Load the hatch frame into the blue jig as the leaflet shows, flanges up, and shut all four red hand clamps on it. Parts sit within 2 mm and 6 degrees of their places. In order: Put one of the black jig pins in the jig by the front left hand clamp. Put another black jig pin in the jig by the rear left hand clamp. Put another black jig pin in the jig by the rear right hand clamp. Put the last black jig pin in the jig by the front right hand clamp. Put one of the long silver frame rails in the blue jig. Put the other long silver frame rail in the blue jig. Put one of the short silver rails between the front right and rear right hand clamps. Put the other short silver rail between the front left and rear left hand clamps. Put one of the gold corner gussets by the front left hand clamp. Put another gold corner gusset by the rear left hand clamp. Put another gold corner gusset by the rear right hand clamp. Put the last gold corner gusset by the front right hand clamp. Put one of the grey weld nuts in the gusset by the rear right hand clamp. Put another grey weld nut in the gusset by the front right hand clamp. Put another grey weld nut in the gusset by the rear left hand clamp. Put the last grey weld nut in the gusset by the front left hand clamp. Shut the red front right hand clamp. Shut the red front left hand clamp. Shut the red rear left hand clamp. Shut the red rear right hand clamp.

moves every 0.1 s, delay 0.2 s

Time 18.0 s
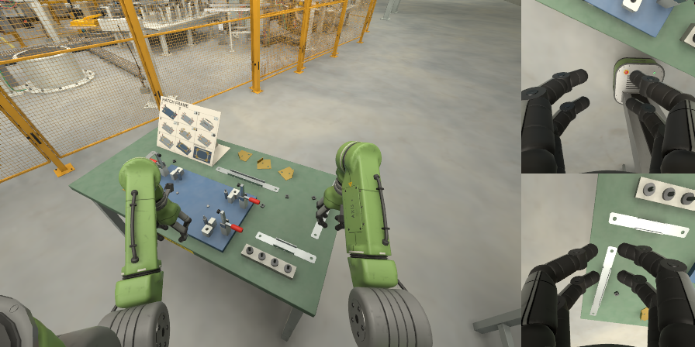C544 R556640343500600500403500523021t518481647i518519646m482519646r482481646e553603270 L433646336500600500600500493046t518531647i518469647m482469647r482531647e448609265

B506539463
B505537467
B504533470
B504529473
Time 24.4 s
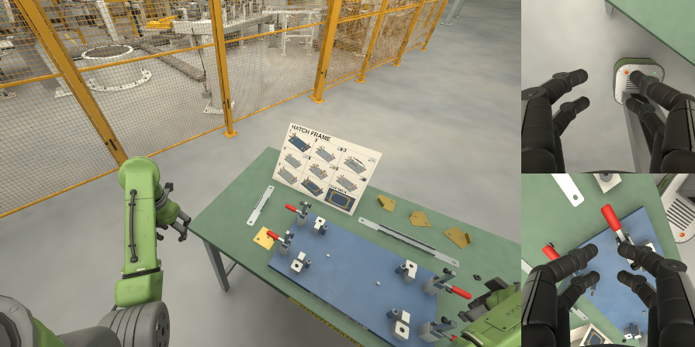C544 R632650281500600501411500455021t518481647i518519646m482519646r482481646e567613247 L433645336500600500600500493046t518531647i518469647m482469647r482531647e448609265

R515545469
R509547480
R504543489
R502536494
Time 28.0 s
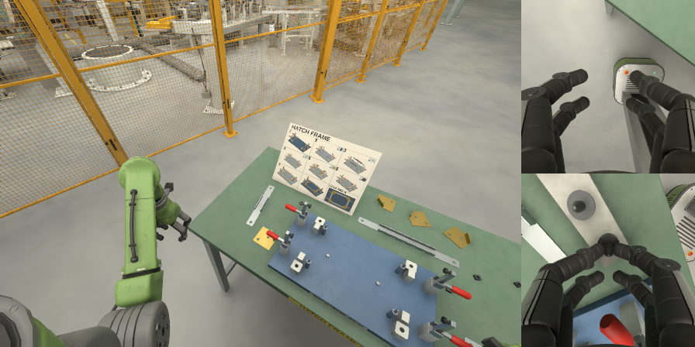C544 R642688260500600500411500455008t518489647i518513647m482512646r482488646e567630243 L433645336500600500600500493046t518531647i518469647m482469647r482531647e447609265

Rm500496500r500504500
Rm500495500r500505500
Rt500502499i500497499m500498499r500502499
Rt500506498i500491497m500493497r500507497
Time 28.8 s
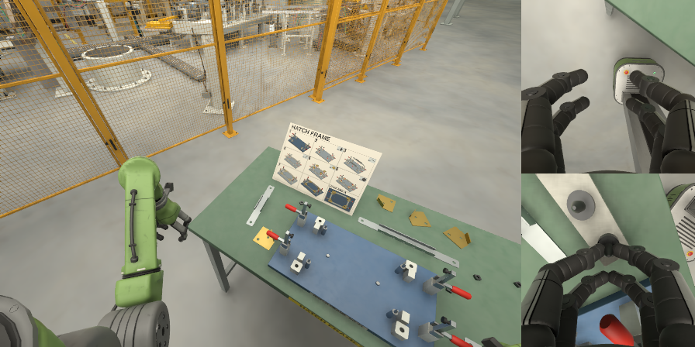C544 R642688260500600500411500455006t518490646i518512646m482506646r482494646e567631243 L433645336500600500600500493046t518531647i518469647m482469647r482531647e447609265

R503476499500498500500
R506469498500496500500
R510459501500491500500
R511451506500487500500
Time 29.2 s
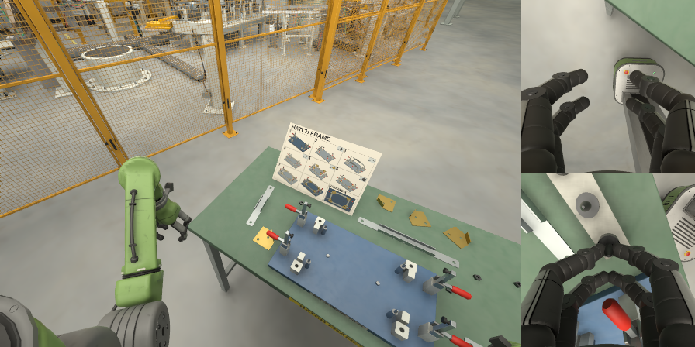C544 R643683260500600500411500454005t518491646i518512646m482506645r482494645e568629243 L433645336500600500600500493046t518531647i518469647m482469647r482531647e447609265

R504450517500483500500
R493455527500481500500
R479466539500478501500
R470475547500476501500
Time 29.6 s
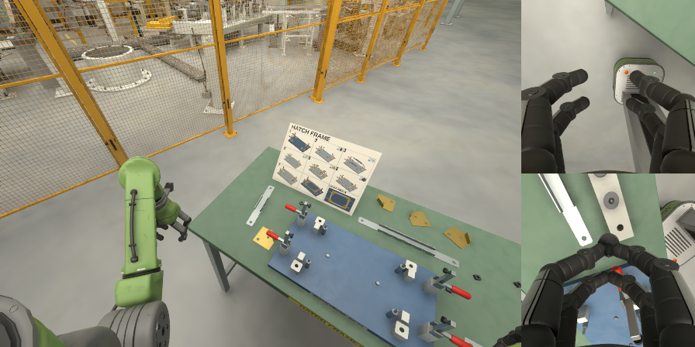C544 R646662265501600500422500437005t518491646i518512646m482506645r482494645e573620245 L432645336500600500600500493046t518531647i518469647m482469647r482531647e447609265

R463485551500474501500
R460491551500472500500
R458497549501470500500
R458500548501469501500
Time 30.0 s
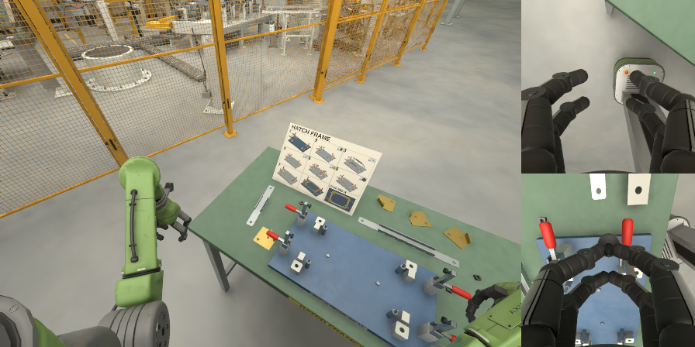C544 R636653281500600499444500417005t518491646i518512646m482506645r482494645e570613249 L433645336500600500600500493046t518531647i518469647m482469647r482531647e447609265

R457503548501469501500
R456504547501469501500
R454505545501469501500
R452505543501469500500
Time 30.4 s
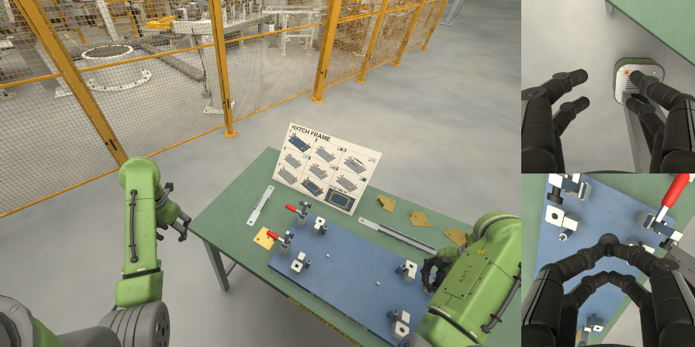C544 R619653302501600499484499401005t518491646i518512646m482506645r482494645e564612252 L433645336500600500600500493046t518531647i518469647m482469647r482531647e448609265

R448505538501470500500
R444504533501470501500e489505509
R440502525500471501500e488509506 Le500500501
R437499519501472501500
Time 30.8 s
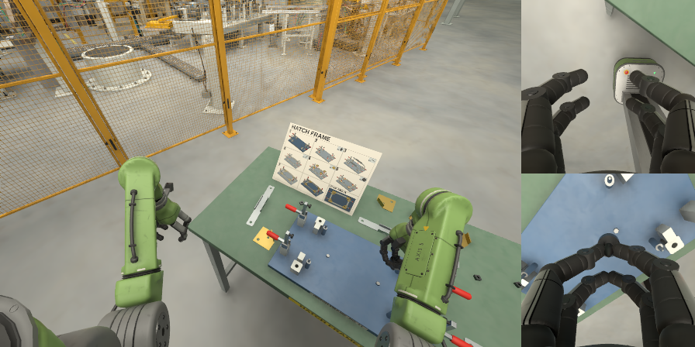C544 R597655321501600499532499405005t518491646i518512646m482506645r482494645e560612256 L433645336500600500600500493046t518531647i518469647m482469647r482531647e447609265

R435496511501474501500
R434494503501476501500e486501494
R433494497500478501500e487502493
R434497494500480501500
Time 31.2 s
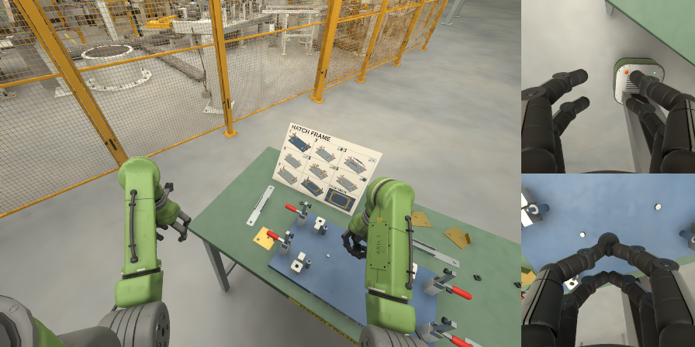C544 R571655328501600500566499425005t518491646i518512646m482506645r482494645e555614256 L433645336500600500600500493046t518531647i518469647m482469647r482531647e448609265

R435504492500485501500
R439512491500491501500
R450524491500496501500
R462532492
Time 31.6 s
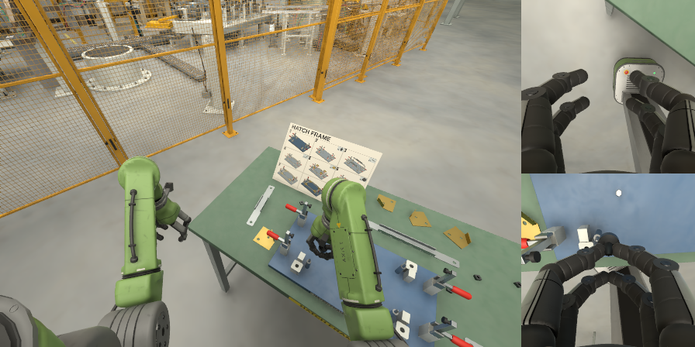C544 R548654327501600500582499442005t518491646i518512646m482506645r482494645e550615253 L433645336500600500600500493046t518531647i518469647m482469647r482531647e448609265

R477536494
R489533496
R496525498
R499516499
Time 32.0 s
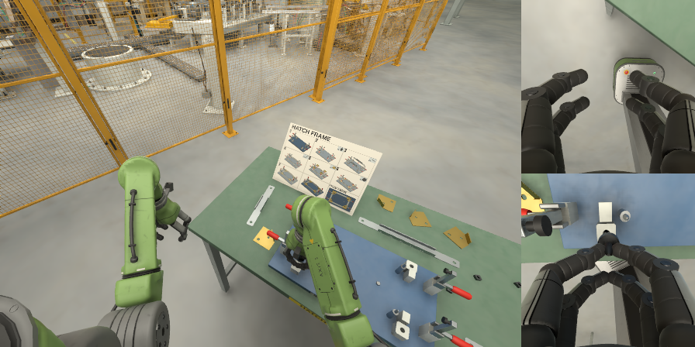C544 R531667324501600500584499445005t518491646i518512646m482506645r482494645e548623251 L433645336500600500600500493046t518531647i518469647m482469647r482531647e448609265

R500508499
hold
hold
hold
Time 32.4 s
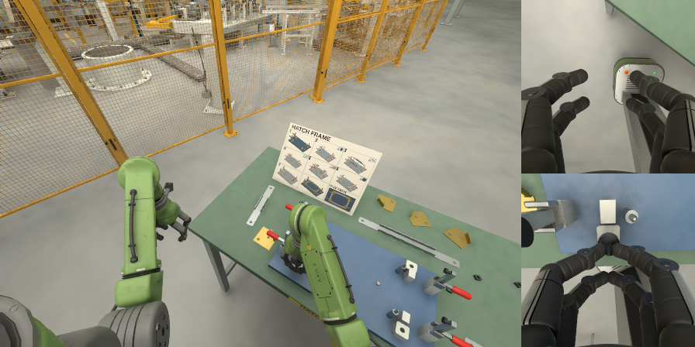C544 R530674324500600500584500445005t518491646i518512646m482506645r482494645e548627251 L433645336500600500600500493046t518531647i518469647m482469647r482531647e448609265

hold
hold
R501499499
R502499499
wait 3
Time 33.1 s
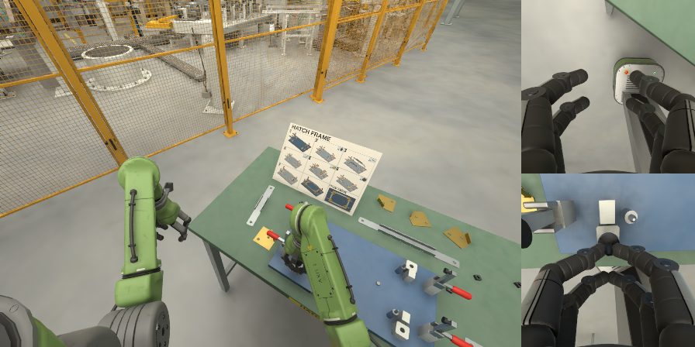C544 R530673324500600500584500445005t518491646i518512646m482506645r482494645e548628250 L433645336500600500600500493046t518531647i518469647m482469647r482531647e448609265

R499500499
R499502498
R499504498
R499504499
R499504499
R500504499
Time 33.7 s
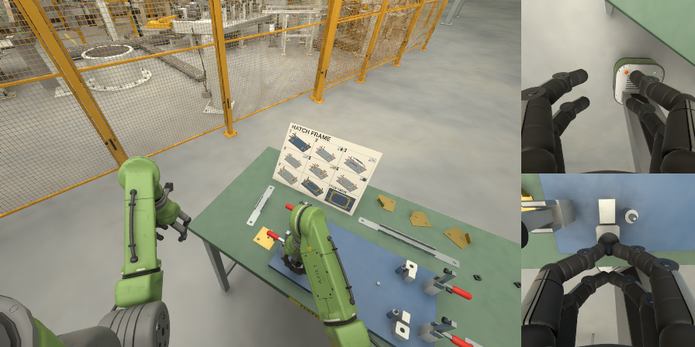C544 R530674323500600500584500445005t518491646i518512646m482506645r482494645e548628250 L433645336500600500600500493046t518531647i518469647m482469647r482531647e448609265

R501505499
R501505499
R500505499
R500505499
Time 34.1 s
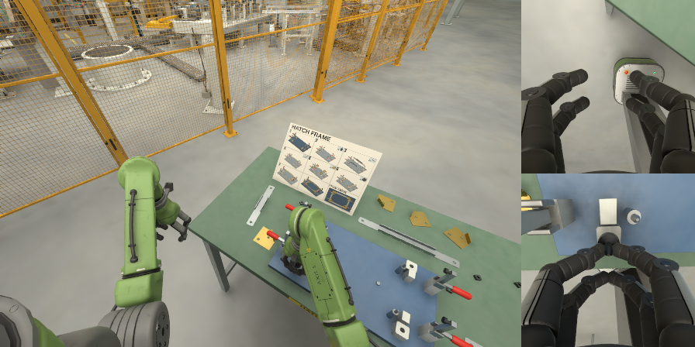C544 R530677323500600500584500445005t518491646i518512646m482506645r482494645e548629250 L433645336500600500600500493046t518531647i518469647m482469647r482531647e448609265

R500505499
R501506499
R500505498
R500504498
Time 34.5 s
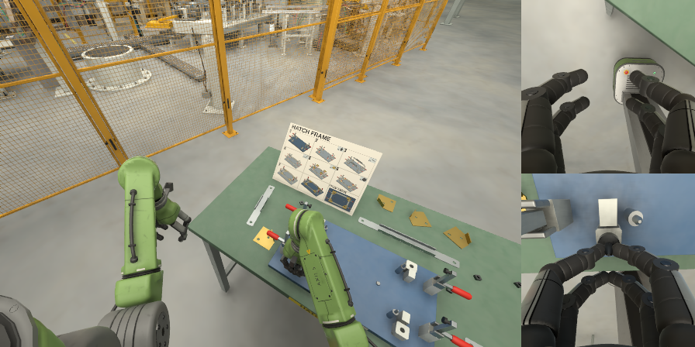C544 R530679323500600500584500445005t518491646i518512646m482506645r482494645e548630250 L433645336500600500600500493046t518531647i518469647m482469647r482531647e448609265

R500503499
hold
hold
hold
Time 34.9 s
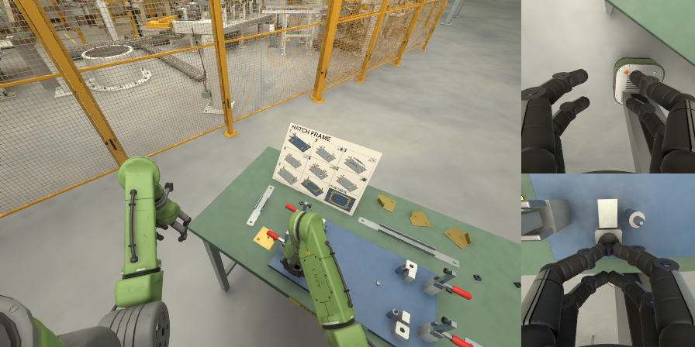C544 R530681323500600500584500445005t518491646i518512646m482506645r482494645e548631250 L433645336500600500600500493046t518531647i518469647m482469647r482531647e448609265

Rt500507497i500490496m500491496r500509496
R500503498t500502499i500496499m500497499r500503499
Rt500499500i500501500m500501500r500499500
Rt500498500i500501500m500501500r500499500
Rt500498500i500502500m500502500r500498500
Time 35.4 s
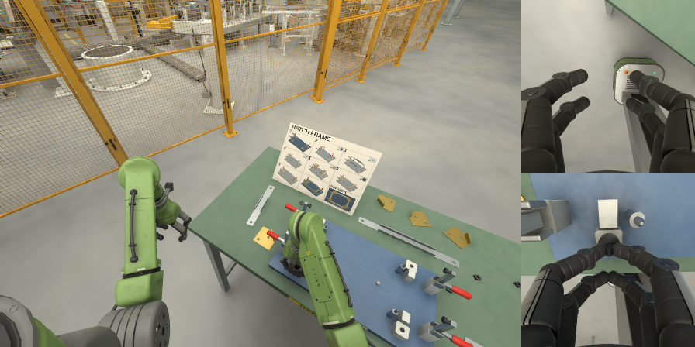C544 R530681324500600501583500445005t518491646i518512646m482506645r482494645e548631250 L433645336500600500600500493046t518531647i518469647m482469647r482531647e448609265

Rt500498500i500502500m500502500r500498500
Rt500495500i500505500m500507500r500493500
R501498499t500494500i500507500m500510500r500490500
R501492499t500495500i500505500
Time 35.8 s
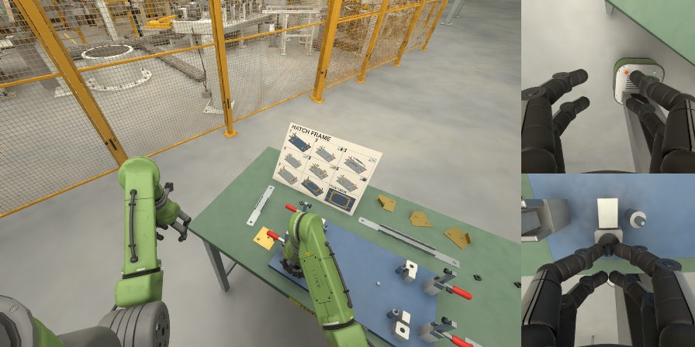C544 R530681323500600500584500445010t518488646i518514646m482508646r482492646e548631249 L433645336500600500600500493046t518531647i518469647m482469647r482531647e448609265

R501484499t500497500i500502500
R507474496i500499501m500503501r500497501
R516468493
R529462495500502500500i500499500
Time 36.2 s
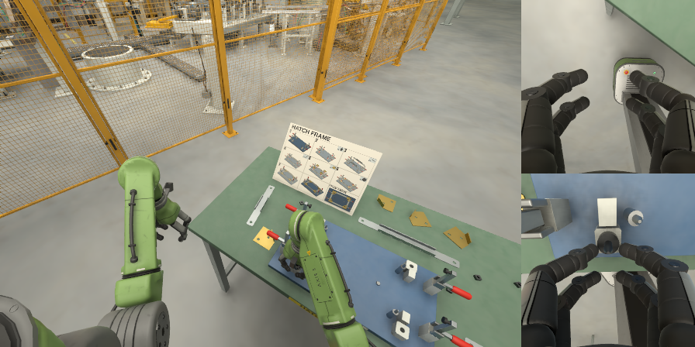C544 R530680323500600500584500445022t518482646i518520646m482517646r482483646e548630250 L433645336500600500600500493046t518531647i518469647m482469647r482531647e448609265

R540461499500506500500
R550468507499513500500
R557479513499521500500
R560489516499527499500
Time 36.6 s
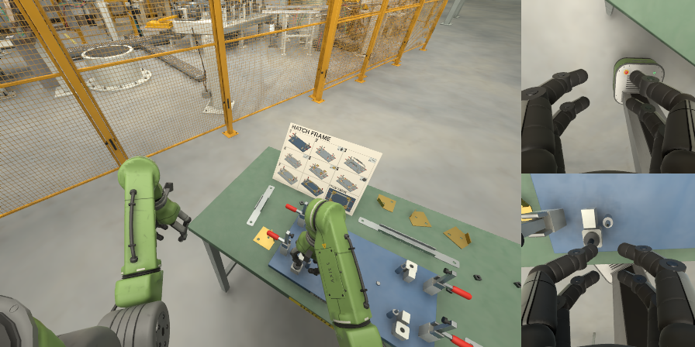C544 R540664322500600501582501442022t518481646i518519647m482519647r482481647e550623248 L433645336500600500600500493046t518531647i518469647m482469647r482531647e448609265

R562495514500530499500e511492518
R561496506500533499500e513492514
R561495498500535499500e514494510
R559494490500537499500
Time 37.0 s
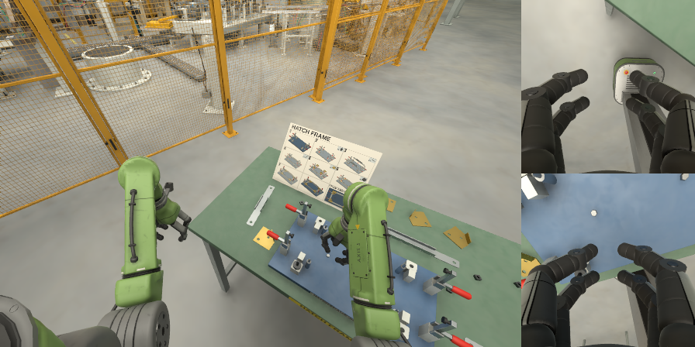C544 R561658327499600500562500421022t518481646i518519647m482519647r482481647e553618255 L433645336500600500600500493046t518531647i518469647m482469647r482531647e448609265

R557493484500538499500
R555493479500539499500e513496499
R552493475500540499500e512496498
R549494472499541499500e512499496
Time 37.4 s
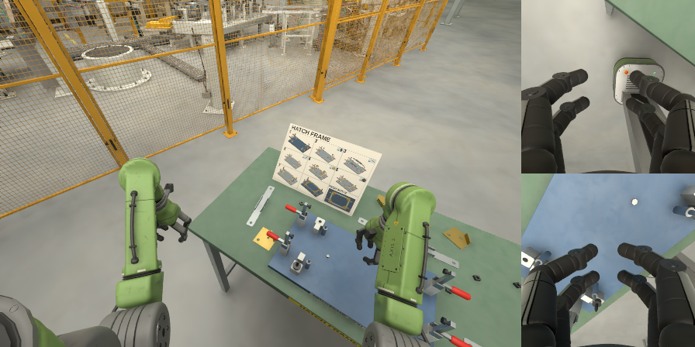C544 R585657326499600500517500401022t518481646i518519647m482519647r482481647e559617258 L433646336500600500600500493046t518531647i518469647m482469647r482531647e448610265

R547495469499541499500e512501496
R545496466499541499500e511497494 Le500501501
R543498463499541499500e511499493
R541500461500540499500e510501492
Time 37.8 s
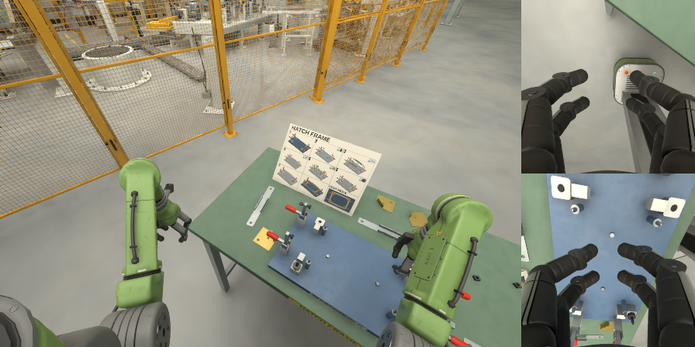C544 R608655314499600500454500411022t518481646i518519647m482519647r482481647e564617256 L433646336500600500600500493046t518531647i518469647m482469647r482531647e448610265

R539501459500540499500e510501492
R537502458499540499500e510498492
R536504457499540500500e511500492
R535507455499539500500e511501491
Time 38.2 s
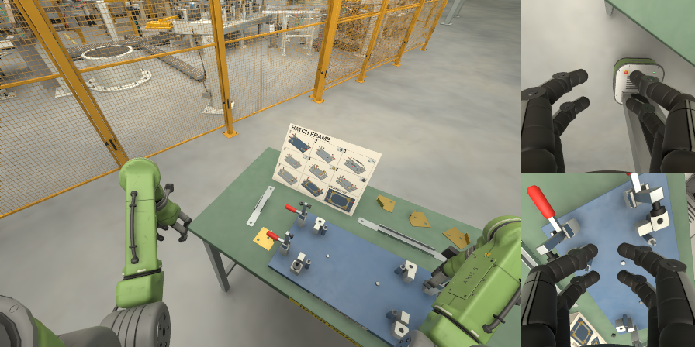C544 R623654301500600501417500444022t518481646i518519647m482519647r482481647e568616253 L433646336500600500600500493046t518531647i518469647m482469647r482531647e447610265

R534509453499538500500e512503491
R533512453499537499500e513506491
R532515452500536499500e515512491 Le500497499
R530520453500534499500
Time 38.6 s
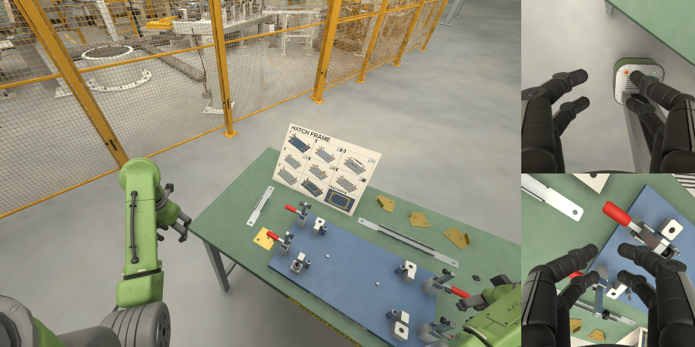C544 R638657283499600500400499498022t518481646i518519647m482519647r482481647e573616250 L433646336500600500600500493046t518531647i518469647m482469647r482531647e447610265

R528524454499531499500
R523530460499527500500
R518531468499522499500
R511531478500517499500
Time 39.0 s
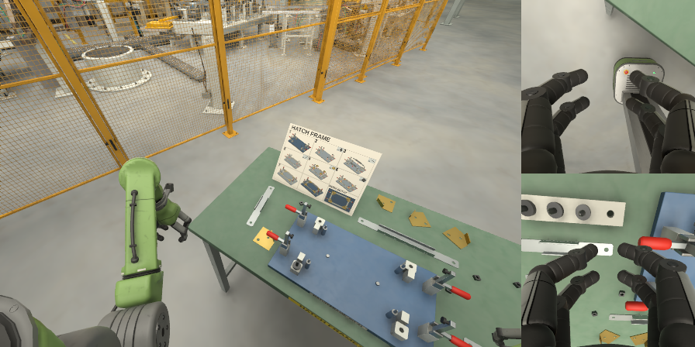C544 R652665262499600501414499551022t518481646i518519647m482519647r482481647e580621246 L433646336500600500600500493046t518531647i518469647m482469647r482531647e447609265

R506528487500512499500
R503521494500508499500
R500514497500504499500
R499506499500502499500
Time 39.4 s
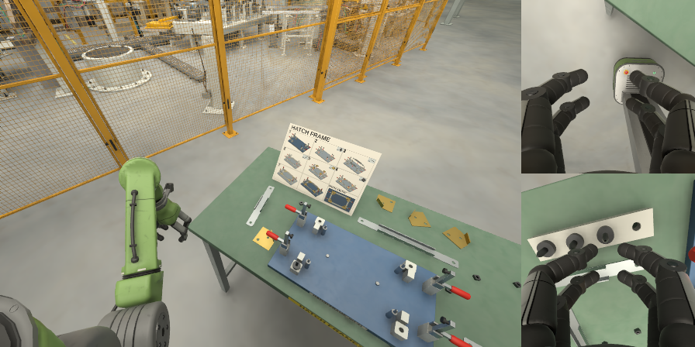C544 R658677252499600501429499571022t518481646i518519647m482519647r482481647e583627243 L432646336500600500600500493046t518531647i518469647m482469647r482531647e447609265

hold
hold
hold
hold
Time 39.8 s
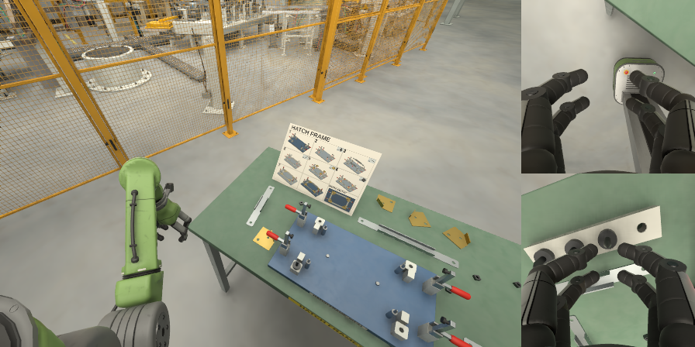C544 R658682252499600500434499575022t518481646i518519647m482519647r482481647e583629243 L433646336500600500600500493046t518531647i518469647m482469647r482531647e447609265

hold
R499499499
R498499499
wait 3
R501504499
R501510499
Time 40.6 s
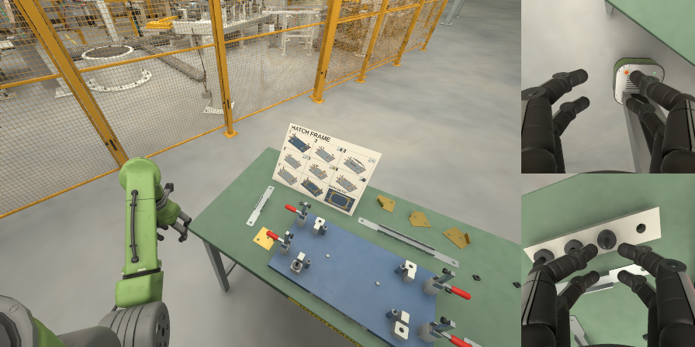C544 R658682252500600500433500575022t518481646i518519647m482519647r482481647e582629243 L433646336500600500600500493046t518531647i518469647m482469647r482531647e447609265

R501513500
R500513500
R499510499500500499500
R499506499
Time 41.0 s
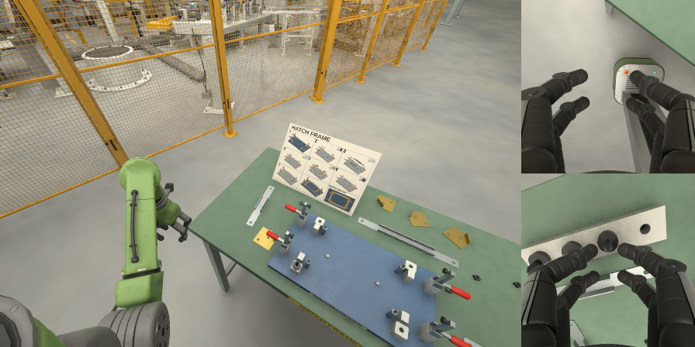C544 R659686252499600500433499575022t518481646i518519647m482519647r482481647e583630243 L433646336500600500600500493046t518531647i518469647m482469647r482531647e447609265

R499503499
R499500499
hold
hold
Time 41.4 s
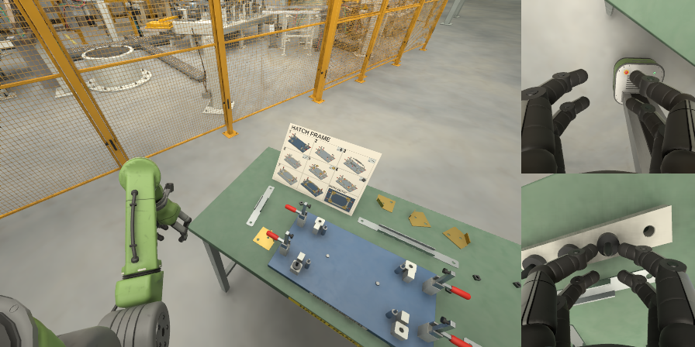C544 R659689252500600500433500575022t518481646i518519647m482519647r482481647e582631243 L433646336500600500600500493046t518531647i518469647m482469647r482531647e447609265

Rt500502500i500497500m500497500r500503500
Rt500504500i500495500m500495500r500505500
Ri500495500m500495500r500505500
Rt500504500i500495500m500495500r500505500
Rt500504500i500495500m500495500r500505500
Rt500504501i500495500m500495500r500506500
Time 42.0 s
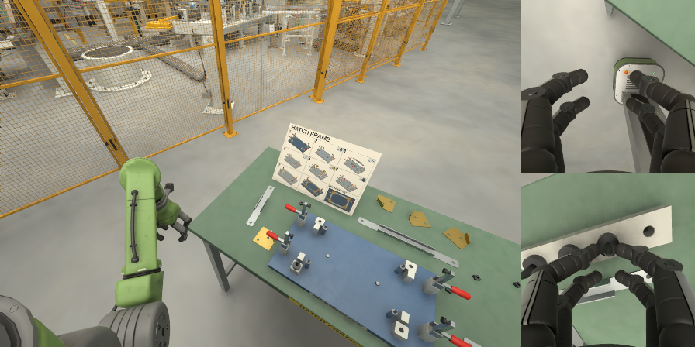C544 R659689252500600500433500575016t518484646i518516647m482516647r482484647e582631243 L433646336500600500600500493046t518531647i518469647m482469647r482531647e447609265

Rt500504501i500495500m500494500r500506500
Rt500499500i500500499m500494500r500506500
Rt500502499i500497499m500498499r500502499
Rt500507497i500491496m500494497r500506497
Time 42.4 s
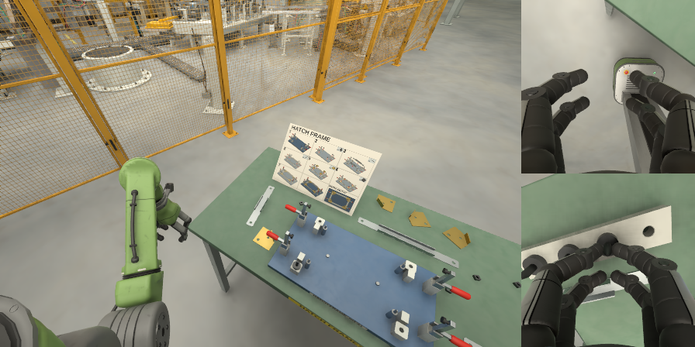C544 R659688252500600500433500575007t518488647i518512647m482509647r482491647e582631243 L433646336500600500600500493046t518531647i518469647m482469647r482531647e447609265

Rt500511496i500486494m500489494r500511494
Rt500512495i500483493m500486493r500514493
R499498499
R499492499i500483493m500488494
